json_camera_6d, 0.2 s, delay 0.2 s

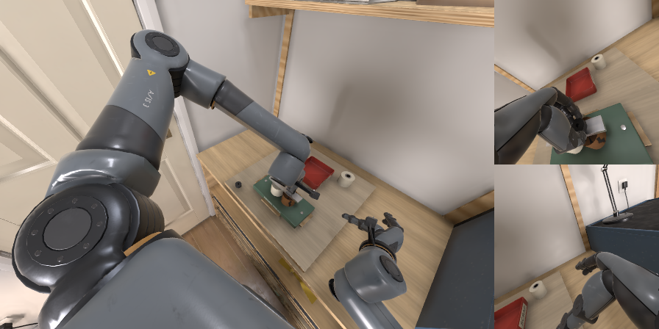R 361 162 496, 6 -20 98, 100 5 -5, 96, tips 17 -13 122, 29 106 123, 6 107 125, -13 40 67. L 165 92 610, -1 68 73, -55 60 -57, 20, tips 16 -29 123, 25 -66 124, 6 -64 124, -13 -40 63. Base. Camera 640, 0 -68 -73
{"right": {"position": [0.361, 0.162, 0.496], "rotation": [0.038, -0.979, -0.201, 0.997, 0.050, -0.053], "gripper": 0.096, "thumb": [0.017, -0.013, 0.122], "index": [0.029, 0.106, 0.123], "middle": [0.006, 0.107, 0.125], "ring": [-0.013, 0.040, 0.067]}, "left": {"position": [0.165, 0.092, 0.610], "rotation": [0.833, 0.409, -0.373, -0.554, 0.603, -0.575], "gripper": 0.020, "thumb": [0.016, -0.029, 0.123], "index": [0.025, -0.066, 0.124], "middle": [0.006, -0.064, 0.124], "ring": [-0.013, -0.040, 0.063]}, "base": [0.000, 0.000, 0.000]}

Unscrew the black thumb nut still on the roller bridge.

{"right": {"position": [0.362, 0.162, 0.496], "rotation": [0.039, -0.979, -0.201, 0.997, 0.051, -0.052], "gripper": 0.096, "thumb": [0.017, -0.013, 0.122], "index": [0.029, 0.106, 0.124], "middle": [0.006, 0.107, 0.125], "ring": [-0.013, 0.040, 0.067]}, "left": {"position": [0.167, 0.091, 0.611], "rotation": [0.930, -0.263, 0.258, 0.368, 0.681, -0.632], "gripper": 0.005, "thumb": [0.020, -0.057, 0.113], "index": [0.024, -0.052, 0.120], "middle": [0.006, -0.051, 0.118], "ring": [-0.013, -0.041, 0.058]}, "base": [0.000, 0.000, 0.000]}
